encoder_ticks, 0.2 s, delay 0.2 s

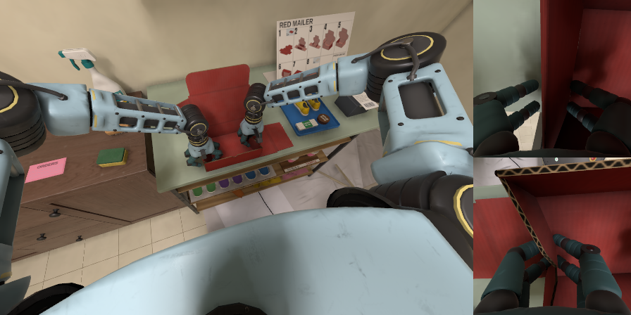R joints 97 41 -124 99 -88 59 149, 465 -160 22, 0 0 -100, 4 100 0, 0, tips 17 -5 130, 19 7 131, -19 8 129, -19 -5 129. L joints 103 5 -129 92 -76 54 -10, 427 36 23, 0 0 -100, 5 -100 0, 41, tips 19 31 118, 19 -26 119, -19 -26 120, -19 30 119. Torso joints 701. Base. Head -17 61. Camera 117 22 571, 45 -17 -87, -30 -95 3
3151,2513,638,3179,1042,2715,3741,0,17,-5,130,19,7,131,-19,8,129,-19,-5,129,3220,2108,582,3094,1186,2667,1934,41,19,31,118,19,-26,119,-19,-26,120,-19,30,119,701,0,0,2048,1849,2746

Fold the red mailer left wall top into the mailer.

3150,2513,637,3178,1041,2715,3740,0,18,16,117,18,-25,107,-20,-21,109,-20,24,109,3220,2110,582,3094,1186,2667,1932,33,19,26,115,19,-24,115,-19,-24,115,-19,24,115,701,0,0,2048,1851,2745
